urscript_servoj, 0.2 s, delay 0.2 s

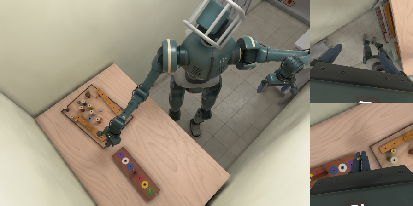R joints 15 28 25 93 3 -93 -151, 441 -584 133, 27 -42 -87, -84 -54 0, 4. L joints 127 68 -83 123 -54 115 -117, 289 279 455, 0 0 -100, 0 -100 0, 110. Torso joints 508. Base. Camera 828 -302 1421, -45 0 -89, 3 100 -1
servoj([0.2686, 0.4802, 0.4440, 1.6281, 0.0506, -1.6235, -2.6336]) # right
rq_move(245) # right
servoj([2.2116, 1.1930, -1.4527, 2.1389, -0.9413, 2.0130, -2.0342]) # left
rq_move(0) # left
set_torso([0.508])
set_base([0.000, 0.000, 0.0000])

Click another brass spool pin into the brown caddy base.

servoj([0.4507, 0.4245, 0.2389, 1.5703, 0.0192, -1.6581, -2.6415]) # right
rq_move(255) # right
servoj([2.2108, 1.1947, -1.4529, 2.1402, -0.9421, 2.0119, -2.0351]) # left
